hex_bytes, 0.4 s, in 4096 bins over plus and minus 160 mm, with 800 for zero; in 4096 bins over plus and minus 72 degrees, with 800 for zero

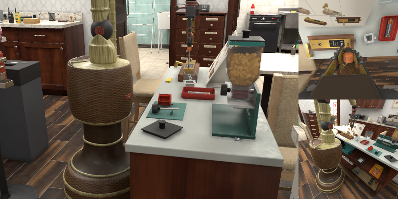R 228 238 1725, 0 100 0, -20 0 -98, 31. Base. Camera 1241, 0 33 94, 100 0 0

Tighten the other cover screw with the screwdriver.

7EA7ED8007FF802D85FFF800800800
